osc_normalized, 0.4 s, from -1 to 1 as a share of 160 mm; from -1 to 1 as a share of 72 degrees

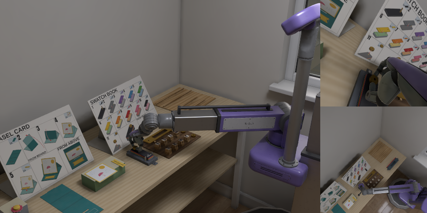R 634 453 31, 0 1 -100, 96 -29 0, 3, tips 17 30 104, 18 65 105, 6 32 73, -8 29 66, -17 31 59. Base. Camera -493 1775 1135, 53 -72 -45, -81 -59 0

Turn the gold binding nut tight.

[-0.005, 0.009, 0.005, -0.001, -0.003, -0.603, 1.00, 0.000, 0.000, 0.000, 0.000, 0.000, 0.000, 0.000, 0.000, 0.000, 0.000, 0.000, 0.000, 0.000, 0.000, 0.000, 0.000, 0.000, 0.000]
